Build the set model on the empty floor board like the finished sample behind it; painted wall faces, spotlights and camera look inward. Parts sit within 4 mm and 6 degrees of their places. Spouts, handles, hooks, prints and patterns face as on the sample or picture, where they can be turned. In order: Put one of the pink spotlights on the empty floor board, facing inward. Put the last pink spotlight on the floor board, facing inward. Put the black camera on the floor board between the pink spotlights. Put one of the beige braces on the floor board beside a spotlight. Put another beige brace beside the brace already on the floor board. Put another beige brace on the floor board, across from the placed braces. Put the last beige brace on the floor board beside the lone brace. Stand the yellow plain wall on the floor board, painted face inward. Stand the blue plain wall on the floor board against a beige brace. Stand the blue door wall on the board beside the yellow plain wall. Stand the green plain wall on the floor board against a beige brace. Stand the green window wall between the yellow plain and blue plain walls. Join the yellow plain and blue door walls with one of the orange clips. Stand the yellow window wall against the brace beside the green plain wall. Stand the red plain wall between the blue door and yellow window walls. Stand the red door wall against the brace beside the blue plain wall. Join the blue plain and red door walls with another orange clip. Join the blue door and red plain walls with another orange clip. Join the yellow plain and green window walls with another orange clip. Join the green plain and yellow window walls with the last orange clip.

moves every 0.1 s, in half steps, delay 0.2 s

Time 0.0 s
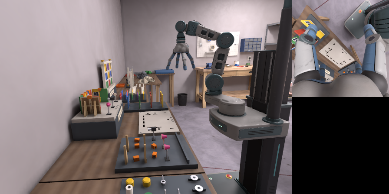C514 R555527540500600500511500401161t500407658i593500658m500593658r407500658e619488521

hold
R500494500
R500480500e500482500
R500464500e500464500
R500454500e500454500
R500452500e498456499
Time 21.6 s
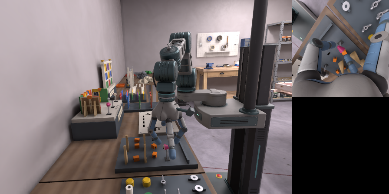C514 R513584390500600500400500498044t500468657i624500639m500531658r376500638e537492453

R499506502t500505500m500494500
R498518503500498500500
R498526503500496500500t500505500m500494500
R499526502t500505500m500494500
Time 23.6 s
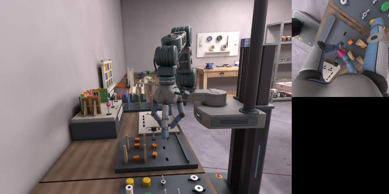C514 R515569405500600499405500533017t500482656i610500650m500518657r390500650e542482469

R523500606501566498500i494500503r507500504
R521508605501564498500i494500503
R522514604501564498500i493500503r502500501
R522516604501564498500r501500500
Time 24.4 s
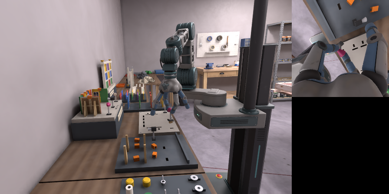C514 R524572446500600499467501594017t500482656i597500655m500518657r399500654e554474501

R512552558500530500500
R504546529
R502532508e497508486
R500516500
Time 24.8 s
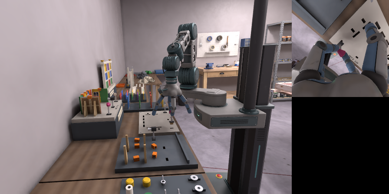C514 R527583462500600499496501600017t500482656i597500656m500518657r402500655e558474510

R502504501500500500500
hold
hold
hold
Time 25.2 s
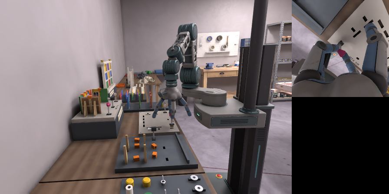C514 R527585462500600499496501600017t500482656i597500656m500518657r402500655e558475509

R501502498502502501500
R499506497504504501500
R501508498504502501500
R500510500
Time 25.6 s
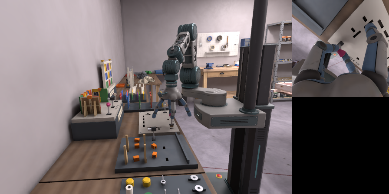C514 R527586461500600501497499600017t500482656i597500656m500518657r402500655e558475508

R500512500
R500512500t500524486r501500500
R500510500
R500510500
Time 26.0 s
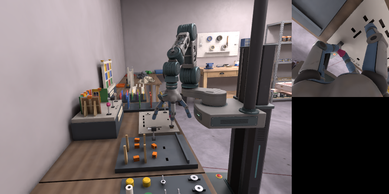C514 R527588461500600502498498600017t500482656i597500656m500518657r402500655e557475506

R500512500
R500512500
R500510500m500459468
R500512500
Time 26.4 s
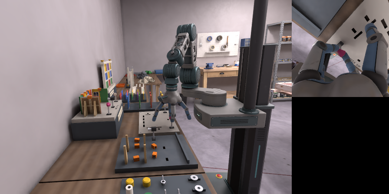C514 R527591461500600502497498600017t500482656i597500656m500518657r403500656e556476505

R500516500
R498500499t500525485m500461471
R500500500
hold
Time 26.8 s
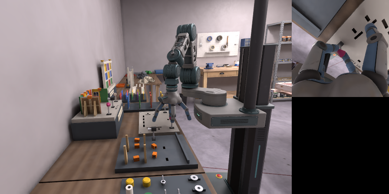C514 R527591461500600501498499600017t500482656i597500656m500518657r403500656e556476504

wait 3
R500500500t500522487m500465476
R500498500t500509496m500484492
Rt500499500m500501500
Rt500497500m500503500
R500498500t500496500m500504500
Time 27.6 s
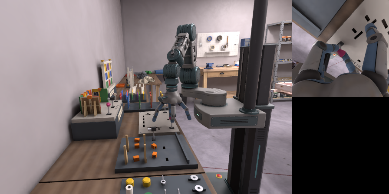C514 R527590461500600502497498600018t500482656i597500656m500518657r403500656e556476505

R500496500t500492500i511500494m500508499r489500495
R500482500t500492501i515500492r482500490
R498466499t500496501i520500488m500505500r480500488
R491458489r483500488
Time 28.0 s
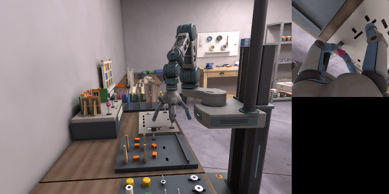C514 R527590461500600502497498600031t500475656i601500654m500524657r399500654e556475506

R478460476i511500492
R457472452i509500493r492500494
R439484433
R429494419
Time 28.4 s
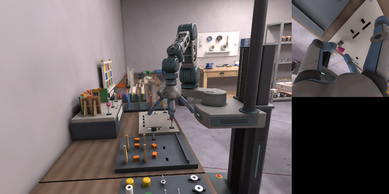C514 R524581458500600501497499600036t500473657i618500643m500528658r380500641e555475505

R426502417497498501500r499500499
R429508422
R437514429
R455522448
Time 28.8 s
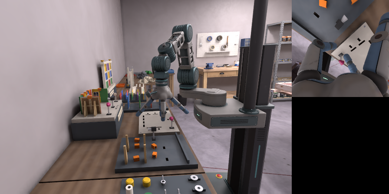C514 R509580441501600501497499600036t500473657i624500638m500528658r376500638e543480490

R476526472
R489516491
hold
hold
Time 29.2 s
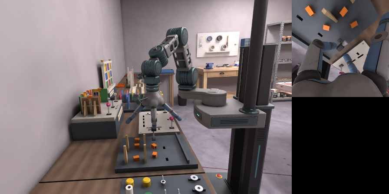C514 R501584432501600501497499600036t500473657i624500638m500528658r376500638e538483482

hold
R502508501t500505500m500495500
R502516501
R502520501498498499500m500495500
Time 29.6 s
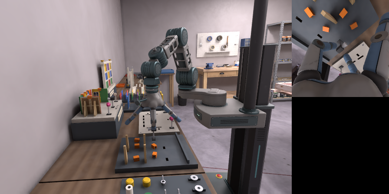C514 R501585432500600500497500600036t500473657i624500638m500528658r376500638e538483482

R502518501t500505500m500495500
R500512500t500505500m500495500
R500506500t500505500m500495500
Rt500505500m500495500
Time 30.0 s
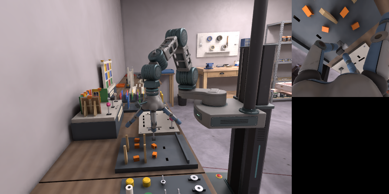C514 R501588432500600500496500600026t500478657i624500638m500522658r376500638e537484481

Rt500505500m500495500
Rt500505500m500495500
R500498500t500501499m500498499
R500488500t500510494i498500501m500483490r502500501
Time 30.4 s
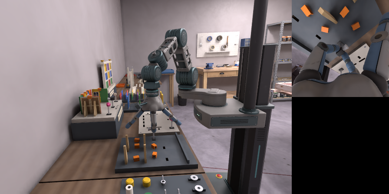C514 R501589432500600500496500600014t500484658i624500638m500517658r376500638e537485481

R502476501t500520487i495500504m500468478r505500504
R504462508t500526482i493500506m500461469r507500506
R507458519i493500505m500462470r507500505
R518466545i493500505r507500505
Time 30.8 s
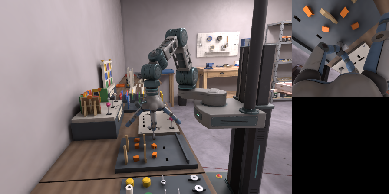C514 R502586432500600499496501600010t500486656i621500641m500515657r379500641e538483483

R531476573t500524484i493500505r507500505
R539484593i493500505r507500505
R540490599500500500500i493500505r507500505
R542496600i493500505r507500505
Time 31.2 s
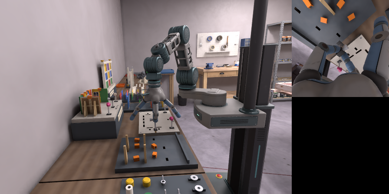C514 R505580441500600499496501600009t500487656i614500646m500515657r386500646e543479491

R542500603i493500504r507500504
R542500603i492500504m500462470r508500504
R542502603
R542504600i494500503r506500503
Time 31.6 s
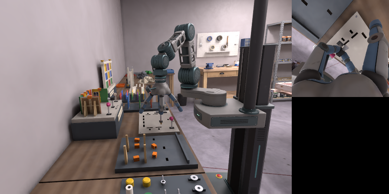C514 R514578462499600499496501600009t500487656i606500652m500515657r394500652e555475508

R540506599
R535510588
R529516572
R517524543e522504507
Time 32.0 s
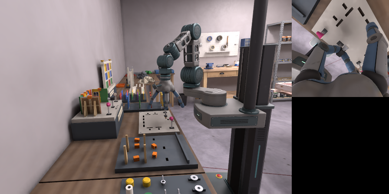C514 R522579484500600499496501600009t500487656i599500655m500515657r401500655e568473523

R508528517e503504492
R505520503
hold
hold
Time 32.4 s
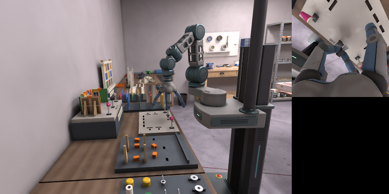C514 R527584494500600499496501600009t500487656i598500656m500515657r402500656e573473526

hold
hold
R498500499502500501500
R499502497506500502500
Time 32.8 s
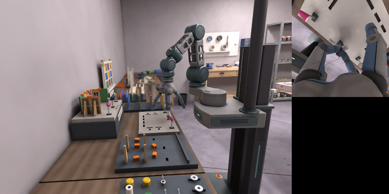C514 R527585494500600499496501600009t500487656i598500656m500515657r402500656e573473525

R501504496509500501500
R499508497
R498510499
R500512500
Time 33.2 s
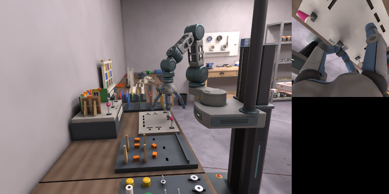C514 R526585493499600503496497600009t500487656i598500656m500515657r402500656e571474524

R500512500
R500512500
R500512500
R500512500
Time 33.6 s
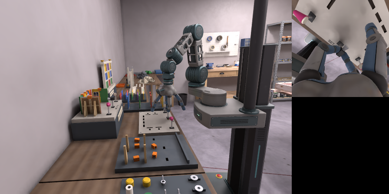C514 R526588494499600504496496600009t500487656i598500656m500515657r402500656e570474523

R500510500t500523485m500461469
R500510500
R500512500
R500516500
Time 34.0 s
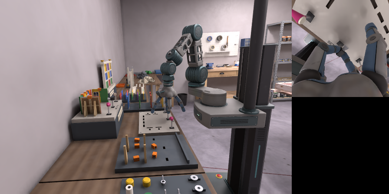C514 R526590494499600504496496600009t500487656i598500656m500515657r402500656e568474522

R500500500
Rt500524484m500462471
hold
hold
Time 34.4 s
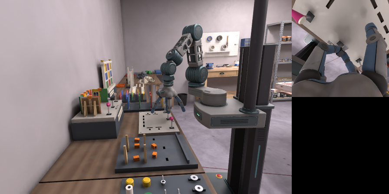C514 R526590494499600504496496600009t500487656i598500656m500515657r402500656e568474522

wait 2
R500500500t500520488m500468478
R500498500t500508496m500487493
Rt500499500m500501500
Rt500497500m500503500
R500498500t500495500m500504500
R500496500t500493500i512500494m500506499r488500494
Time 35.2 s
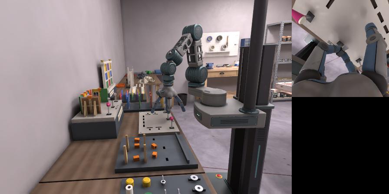C514 R526590494499600504496496600011t500486656i598500656m500516657r402500656e569474522

R500484500t500493501i518500490m500506500r485500491
R499470497i521500487m500504500r482500489
R494458484500496500500t500498501i516500488r486500490
R486452467500488500500i510500491r488500491
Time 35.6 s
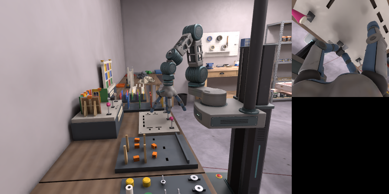C514 R526587493499600503496497600026t500478657i610500650m500522657r392500650e571474523

R474458442500472500500r491500493
R466470422499458502500i504500497
R460482409499450502500
R459488406498446503500
